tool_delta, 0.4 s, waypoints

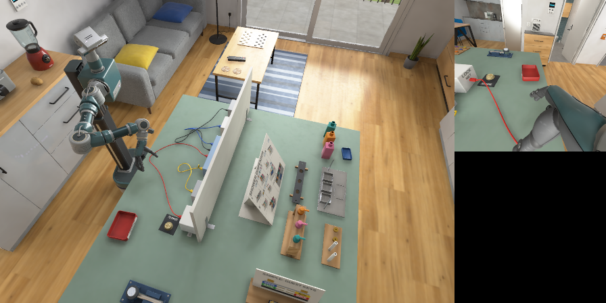R -463 1292 891, 41 87 -29, -58 0 -82, 96, tips 15 -12 123, 23 106 124, 6 106 126, -10 40 66, -21 39 59. Base. Camera 2289, -1 80 60, 100 1 0

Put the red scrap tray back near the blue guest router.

R500500500t500500501i499499501m500500500r500500500l500500500 B507511367
